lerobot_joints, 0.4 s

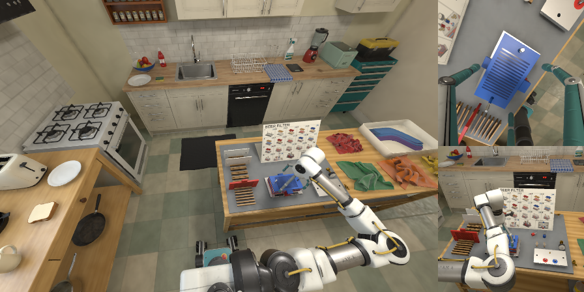R joints 100 91 -87 123 95 -98 -149, 410 -493 124, 0 0 -100, -100 0 0, 160, tips 0 -86 200, 75 43 200, -75 43 200. Torso joints 334. Base. Camera 91 -20 992, 60 -6 -79, -11 -99 -1
{"j1.pos": 99.6, "j2.pos": 91.3, "j3.pos": -87.4, "j4.pos": 122.6, "j5.pos": 94.8, "j6.pos": -98.1, "j7.pos": -148.6, "grip.pos": 92, "thumb_x.pos": 0.0, "thumb_y.pos": -86.4, "thumb_z.pos": 199.6, "index_x.pos": 75.0, "index_y.pos": 43.1, "index_z.pos": 199.6, "middle_x.pos": -75.2, "middle_y.pos": 43.4, "middle_z.pos": 199.8, "t1.pos": 334.1, "forward.pos": 0.0, "left.pos": 0.0, "turn_left.pos": 0.0}

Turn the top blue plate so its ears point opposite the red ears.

{"j1.pos": 99.1, "j2.pos": 91.5, "j3.pos": -87.8, "j4.pos": 122.7, "j5.pos": 94.3, "j6.pos": -97.2, "j7.pos": -148.7, "grip.pos": 91, "thumb_x.pos": 0.0, "thumb_y.pos": -85.5, "thumb_z.pos": 199.7, "index_x.pos": 74.7, "index_y.pos": 43.6, "index_z.pos": 199.6, "middle_x.pos": -75.2, "middle_y.pos": 43.3, "middle_z.pos": 199.9, "t1.pos": 334.1, "forward.pos": 0.0, "left.pos": 0.0, "turn_left.pos": 0.0}
